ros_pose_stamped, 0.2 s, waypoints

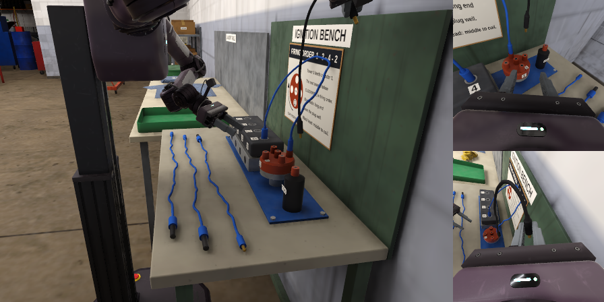R 538 -314 529, 44 77 -46, 88 -26 40, 15. L 339 -68 191, 71 -56 -42, -62 -78 0, 49. Base. Camera 147 -982 487, 16 92 -37, 98 -17 0
right_pose: {position: {x: 0.5382, y: -0.3142, z: 0.5294}, orientation: {x: -0.618, y: -0.590, z: -0.497, w: 0.150}}
right_gripper: {position: 0.0153}
left_pose: {position: {x: 0.3393, y: -0.0681, z: 0.1912}, orientation: {x: 0.796, y: -0.276, z: 0.509, w: 0.177}}
left_gripper: {position: 0.0486}
base: {forward: 0.0000, left: 0.0000, turn_left: 0.000}

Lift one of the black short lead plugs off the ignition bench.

right_pose: {position: {x: 0.5382, y: -0.3143, z: 0.5295}, orientation: {x: -0.618, y: -0.590, z: -0.496, w: 0.151}}
right_gripper: {position: 0.0000}
base: {forward: 0.0000, left: -0.0001, turn_left: 0.000}
